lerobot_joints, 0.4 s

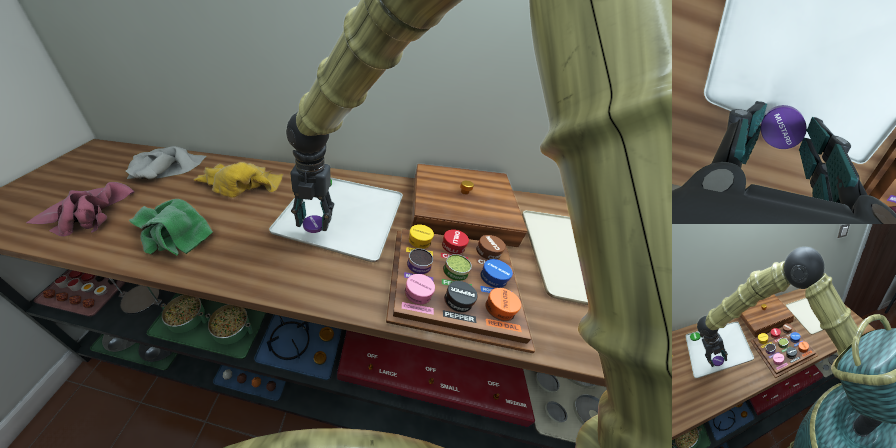R joints 141 -8 26 99 -16 -43 49, 714 71 894, 1 0 -100, -21 -98 0, 56. Torso joints 525. Base. Head 1 41. Camera 134 2 1382, 75 2 -66, 2 -100 0
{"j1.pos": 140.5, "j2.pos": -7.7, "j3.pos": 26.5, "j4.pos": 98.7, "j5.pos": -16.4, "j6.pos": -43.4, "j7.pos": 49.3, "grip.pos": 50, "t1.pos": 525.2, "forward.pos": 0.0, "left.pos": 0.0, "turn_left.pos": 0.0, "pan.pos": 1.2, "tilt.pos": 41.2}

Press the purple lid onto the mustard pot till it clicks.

{"j1.pos": 145.6, "j2.pos": -1.3, "j3.pos": 22.8, "j4.pos": 109.0, "j5.pos": -18.7, "j6.pos": -39.9, "j7.pos": 46.4, "grip.pos": 41, "t1.pos": 524.5, "forward.pos": 0.0, "left.pos": 0.0, "turn_left.pos": 0.0, "pan.pos": 1.2, "tilt.pos": 41.2}
